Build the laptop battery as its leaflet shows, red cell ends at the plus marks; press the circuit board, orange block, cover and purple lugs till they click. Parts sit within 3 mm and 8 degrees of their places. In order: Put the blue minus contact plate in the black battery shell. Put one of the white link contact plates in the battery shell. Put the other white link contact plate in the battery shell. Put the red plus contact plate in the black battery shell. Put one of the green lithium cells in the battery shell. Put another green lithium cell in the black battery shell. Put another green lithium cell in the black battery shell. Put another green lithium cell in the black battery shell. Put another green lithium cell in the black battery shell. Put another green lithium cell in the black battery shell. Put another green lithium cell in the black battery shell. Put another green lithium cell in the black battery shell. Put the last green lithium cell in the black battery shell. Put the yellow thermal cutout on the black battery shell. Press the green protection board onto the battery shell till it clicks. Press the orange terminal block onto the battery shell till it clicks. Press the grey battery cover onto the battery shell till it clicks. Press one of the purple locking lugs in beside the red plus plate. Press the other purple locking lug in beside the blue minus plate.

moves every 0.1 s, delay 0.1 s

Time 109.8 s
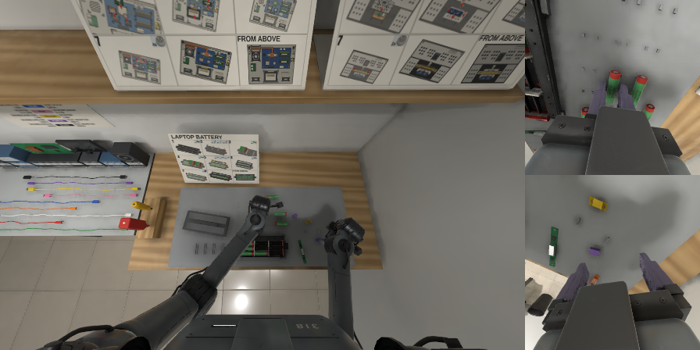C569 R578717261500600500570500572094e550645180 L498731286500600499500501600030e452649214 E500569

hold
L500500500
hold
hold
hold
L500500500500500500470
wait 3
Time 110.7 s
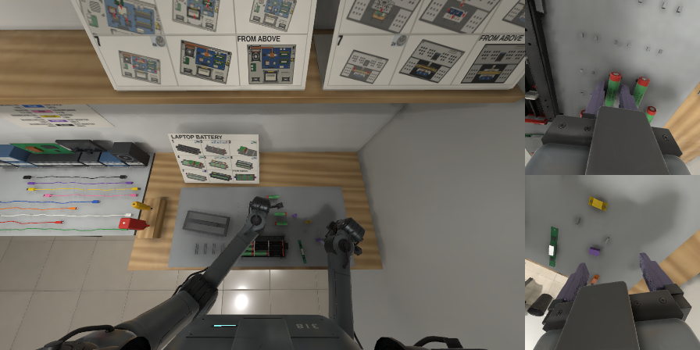C569 R578717261500600500570500572094e550645180 L498732286500600500500500600030e452649214 E500569

hold
hold
hold
hold
L500497500500502500500
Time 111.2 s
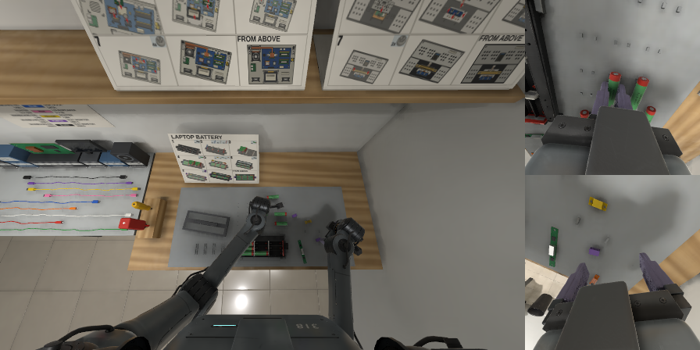C569 R578717261500600500570500572094e550645180 L498732286500600500500500600017e452649214 E500569

L500489499500510500500
L500483497501519500500
L500482493502530499500
L500485487503538499500
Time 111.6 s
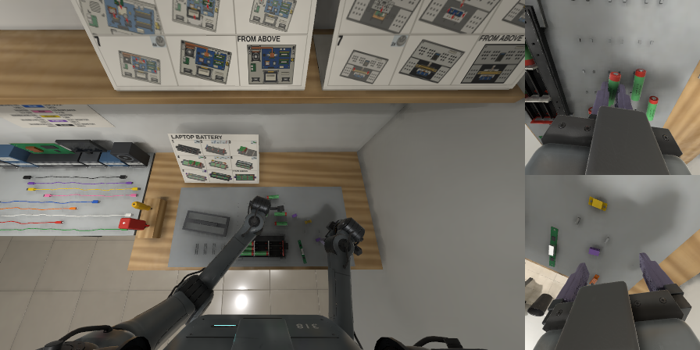C569 R578717262500600500570500572094e550645180 L498727285500600502521498598017e449650213 E500569

L501489482503542498500
L501493479502545498500
L502496479502547497500
L502498478502549496500
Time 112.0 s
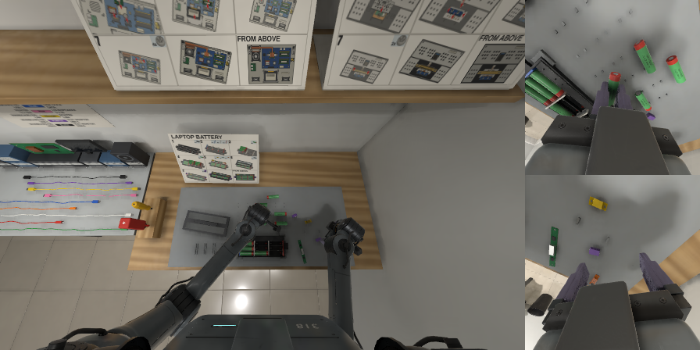C569 R578717261500600500570500572094e550645180 L498722277505600504577494564017e440651207 E500569

L501499477501550496500
L501500476500551496500e497499489
L502500477500552496500
L501500476499551496500
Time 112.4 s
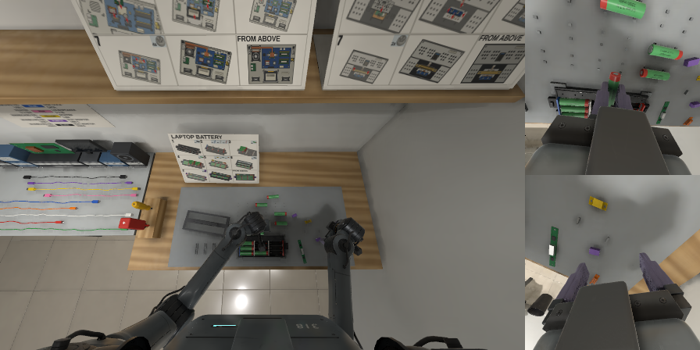C569 R578717261500600500570500572094e550645180 L499722267513599499599487491017e436650200 E500569

L500500475497550496500
L500501475497549497500
L500501476497547498500
L499502476497544499500
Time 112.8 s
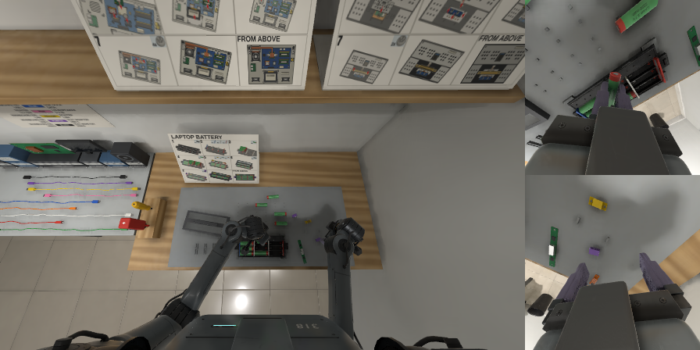C569 R578717261500600500570500572094e550645180 L499722254512598485558481420017e442650198 E500569

L499503476496542499500
L499504479496538499500
L499506486497528500500
L499507493499517500500
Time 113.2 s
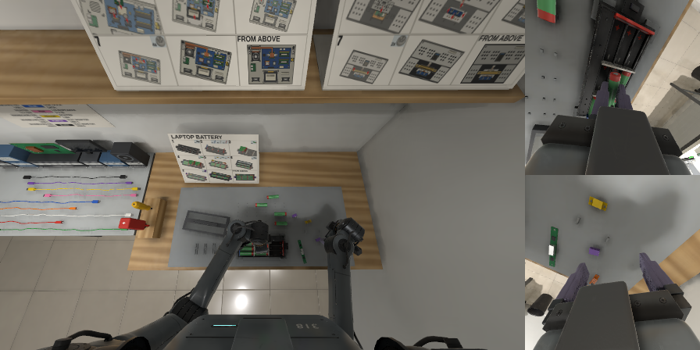C569 R578717261500600500570500572094e550645180 L498724246503597477510477403017e447650199 E500569

L499504498499508500500
hold
hold
hold
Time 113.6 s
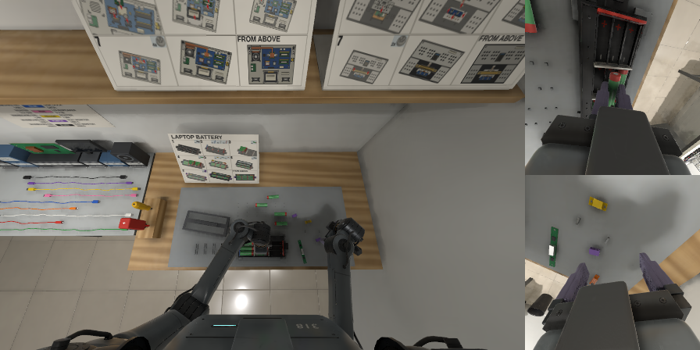C569 R578717261500600500570500572094e550645180 L498725245500597475500475403017e447650202 E500569

hold
L500503500
L501506499
L501508499
L500510500
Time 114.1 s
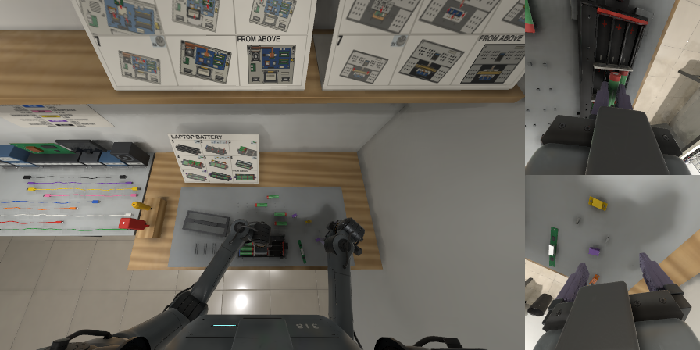C569 R578717261500600500570500572094e550645180 L498727245500597475500475403017e446650203 E500569

L500509500
L499506500501499500500
L500503500
L500501500500500500500
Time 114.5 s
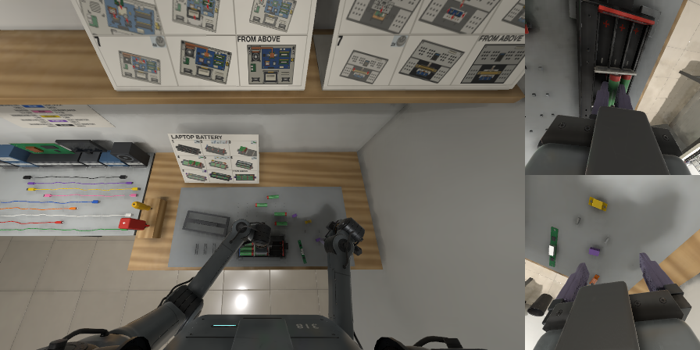C569 R578717262500600500570500572094e550645180 L498730245500597476501476403017e441651206 E500569

hold
hold
L500500500500500500510
L500500500500500500505
hold
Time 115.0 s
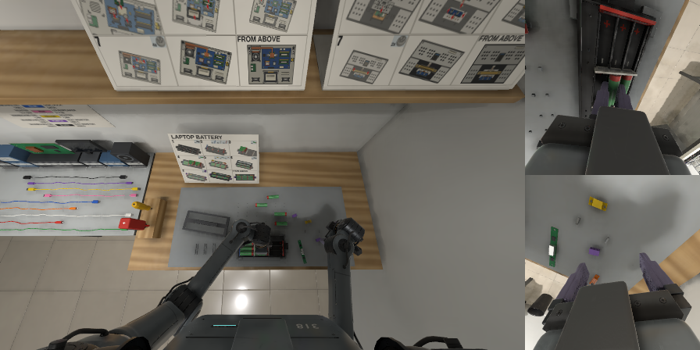C569 R578717261500600500570500572094e550645180 L498730245500597476501476403017e441651207 E500569

hold
hold
hold
L500498500
